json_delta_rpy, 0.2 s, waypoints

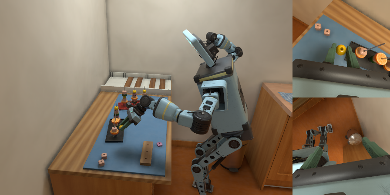R 157 -396 1195, 0 0 -100, 1 -100 0, 110. L 509 614 1040, 60 39 -70, 56 -83 1, 27. Base. Camera 29 1569 1761, 30 -84 -45, -94 -34 2

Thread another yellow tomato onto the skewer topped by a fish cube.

{"right": {"position": {"x": 0.4, "y": -0.1, "z": 0.0}, "rotation": {"roll": 0.2, "pitch": 0.0, "yaw": -0.5}}, "left": {"position": {"x": 22.8, "y": -39.4, "z": 26.3}, "rotation": {"roll": 0.0, "pitch": -0.1, "yaw": 0.9}, "grip": 0.23}, "base": {"forward": -0.2, "left": -0.1, "turn_left": 0.0}}
